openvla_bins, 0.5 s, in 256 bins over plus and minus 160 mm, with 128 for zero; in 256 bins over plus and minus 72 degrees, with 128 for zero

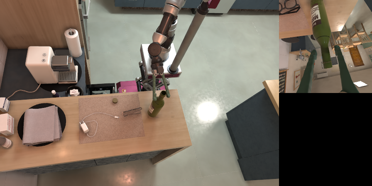R 123 20 1061, 16 97 18, 94 -20 26, 66. Camera 2219, 14 -45 -88

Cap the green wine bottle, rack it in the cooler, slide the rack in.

129 128 128 128 128 128 175
